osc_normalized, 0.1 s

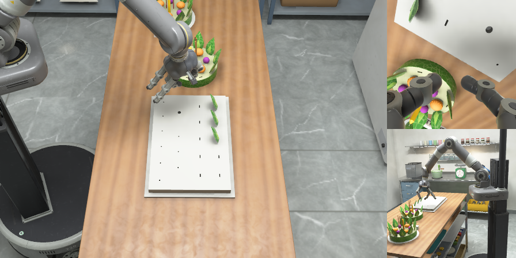R 603 -226 139, 20 22 -96, -98 -2 -21, 26, tips 0 -26 176, 30 124 157, 0 24 178, -30 123 158. Base. Camera 183 -1234 1293, 25 55 -80, 92 -40 1

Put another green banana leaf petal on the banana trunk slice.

[0.003, -0.150, 0.017, 0.003, -0.001, -0.079, 0.66, 0.000, 0.000, 0.000, 0.000, 0.000, 0.000, 0.000, 0.000, 0.000, 0.000, 0.000, 0.000, 0.000, 0.000, 0.000]
